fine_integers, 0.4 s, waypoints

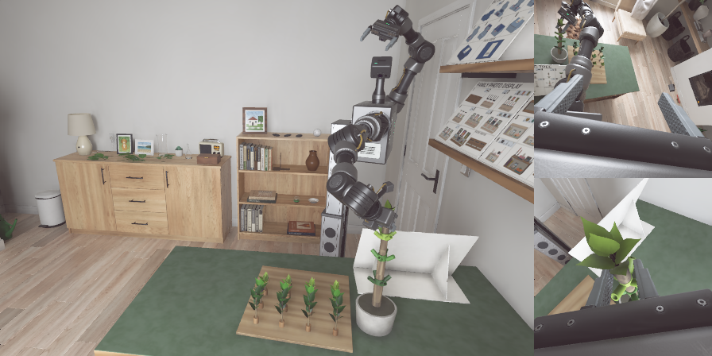R 199 -752 1180, 33 71 -62, 91 -42 0, 31. L 32 -176 1772, -32 -74 -59, -93 13 35, 110. Base. Camera 248 -1785 1627, -39 87 -29, 91 41 1
19941,-75218,117960,-20819,-13316,-10141,3075,3190,-17631,177207,16071,-15496,3906,11000,0,0,0

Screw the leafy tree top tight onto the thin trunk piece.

19881,-75200,117975,-20793,-13333,-10114,3075,2975,-17629,177277,16136,-15479,3882,11000,1,-6,-4
